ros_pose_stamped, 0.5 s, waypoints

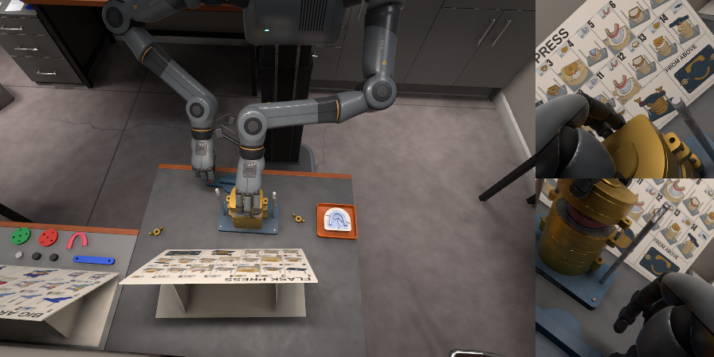R 419 -261 74, 2 0 -100, 100 -7 2, 10, tips 17 28 123, 25 65 125, 6 44 75, -13 40 66. L 540 -136 156, 0 1 -100, -100 7 1, 82, tips 17 4 124, 28 -94 125, 6 -95 125, -17 -96 121. Base. Camera 931 -74 926, -50 0 -86, 0 100 0
right_pose: {position: {x: 0.4194, y: -0.2605, z: 0.0740}, orientation: {x: 0.732, y: 0.681, z: 0.009, w: 0.007}}
right_gripper: {position: 0.0104}
right_thumb: {thumb_x: 0.0166, thumb_y: 0.0275, thumb_z: 0.1234}
right_index: {index_x: 0.0251, index_y: 0.0650, index_z: 0.1248}
right_middle: {middle_x: 0.0056, middle_y: 0.0439, middle_z: 0.0750}
right_ring: {ring_x: -0.0131, ring_y: 0.0399, ring_z: 0.0663}
left_pose: {position: {x: 0.5397, y: -0.1358, z: 0.1561}, orientation: {x: -0.684, y: 0.730, z: 0.004, w: 0.000}}
left_gripper: {position: 0.0823}
left_thumb: {thumb_x: 0.0166, thumb_y: 0.0042, thumb_z: 0.1238}
left_index: {index_x: 0.0279, index_y: -0.0942, index_z: 0.1248}
left_middle: {middle_x: 0.0056, middle_y: -0.0950, middle_z: 0.1246}
left_ring: {ring_x: -0.0169, ring_y: -0.0955, ring_z: 0.1213}
base: {forward: 0.0000, left: 0.0000, turn_left: 0.000}

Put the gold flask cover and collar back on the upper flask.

right_pose: {position: {x: 0.4183, y: -0.2601, z: 0.0747}, orientation: {x: 0.732, y: 0.681, z: 0.009, w: 0.008}}
right_thumb: {thumb_x: 0.0167, thumb_y: 0.0282, thumb_z: 0.1235}
right_index: {index_x: 0.0245, index_y: 0.0645, index_z: 0.1248}
right_ring: {ring_x: -0.0132, ring_y: 0.0400, ring_z: 0.0660}
left_pose: {position: {x: 0.5416, y: -0.1366, z: 0.1536}, orientation: {x: -0.687, y: 0.727, z: 0.000, w: 0.001}}
left_gripper: {position: 0.0674}
left_thumb: {thumb_x: 0.0177, thumb_y: -0.0253, thumb_z: 0.1248}
left_index: {index_x: 0.0270, index_y: -0.0768, index_z: 0.1256}
left_middle: {middle_x: 0.0056, middle_y: -0.0856, middle_z: 0.1243}
left_ring: {ring_x: -0.0170, ring_y: -0.0902, ring_z: 0.1218}
